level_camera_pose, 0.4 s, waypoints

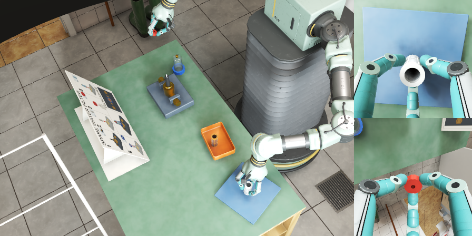R -221 1376 1328, -48 87 -15, -88 -46 15, 22, tips 0 -18 146, 17 10 146, -16 9 146. L 144 1559 645, -21 94 -28, -97 -17 14, 28, tips 0 21 148, 19 -11 148, -19 -11 148. Camera 1603, -7 84 53, 100 9 0
R445844582452587485412454515022t500500500i500500500m500500500 L536890411479594472403483514028t500500500i500500500m500500500

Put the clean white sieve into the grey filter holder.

R445844582452587485412454515007t500510496i491493495m509493495 L536888411479594472403483514011t500493496i490505495m508505495
